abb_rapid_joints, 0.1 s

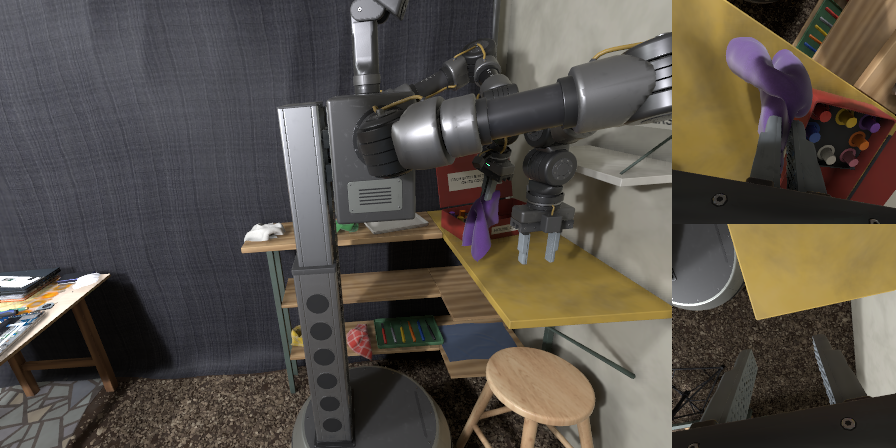R joints 104 27 -112 131 -70 0 99, 401 -187 162, 0 0 -100, 100 3 0, 50. L joints 115 9 -117 120 -70 19 35, 411 145 210, -8 23 -97, -34 91 24, 7. Torso joints 745. Base. Camera -5 -902 548, -5 93 -36, 100 2 -8
T_ROB_R: MoveAbsJ [104.5,27.3,-112.0,130.7,-70.1,0.0,99.2], vmax, fine, tool0;
T_ROB_R: g_MoveTo 49.6;
T_ROB_L: MoveAbsJ [115.3,8.8,-116.9,119.6,-70.4,19.2,35.1], vmax, fine, tool0;
T_ROB_L: g_MoveTo 6.9;
Set_torso [745.3];
Set_base [0.0,0.0,0.0];

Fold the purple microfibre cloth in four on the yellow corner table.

T_ROB_L: MoveAbsJ [116.0,14.1,-116.8,122.9,-70.7,19.6,41.5], vmax, fine, tool0;
T_ROB_L: g_MoveTo 5.4;
Set_base [0.2,0.0,0.0];
